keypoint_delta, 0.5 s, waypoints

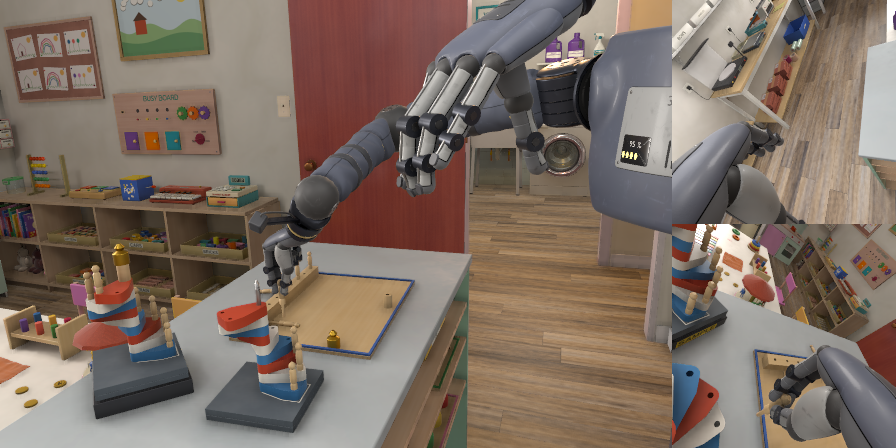R -122 373 937, -3 100 6, -60 -7 80, 1, tips 15 39 124, 25 55 126, 6 56 125, -10 42 56, -22 42 51. L 109 75 426, 0 100 0, 95 0 32, 96, tips 15 12 123, 21 -106 124, 4 -106 125, -13 -107 122, -28 -104 102. Base. Camera 541, -1 26 96, 100 5 0

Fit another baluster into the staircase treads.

R512500433497500508504500502t502512496i498493497m500495498r500500501l501500500 L500500500
